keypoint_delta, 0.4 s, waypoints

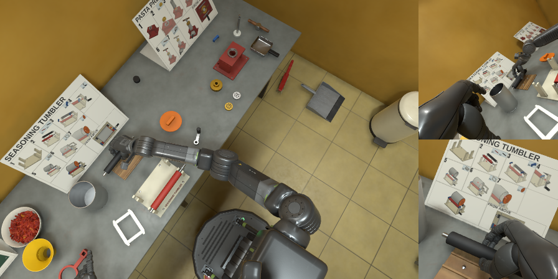R -398 1182 285, -31 93 -21, -81 -15 56, 22, tips 15 28 124, 23 66 125, 6 66 125, -10 43 56, -22 42 51. L -368 983 -138, -17 89 42, 34 46 -82, 72, tips 15 12 123, 15 -105 124, 6 -44 75, -10 -40 66, -21 -39 60. Base. Camera 1225, -1 96 29, 100 1 0

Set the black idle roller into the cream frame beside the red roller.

R521426486488498508513502491t503526491i499488496m500488495r500500500l500500500 L502499500497499504500503496t500500500i500500501m500500500r500500500l501500500 B500500500
